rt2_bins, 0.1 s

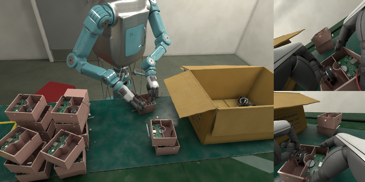R 421 -307 48, 43 57 -70, 82 -57 3, 96, tips 16 -11 124, 22 105 125, 4 103 126. L 470 -259 54, 25 -32 -91, -79 48 -38, 0, tips 21 -45 80, 17 -49 125, 6 -43 74. Camera 815 -886 671, -46 64 -62, 79 61 3

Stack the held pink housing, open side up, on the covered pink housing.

0 128 128 128 128 128 128 32 128 128 128 128 128 128 128 128 128 128 128 136 128 128 128 255 128 128 128 128 128 128 128 128 128
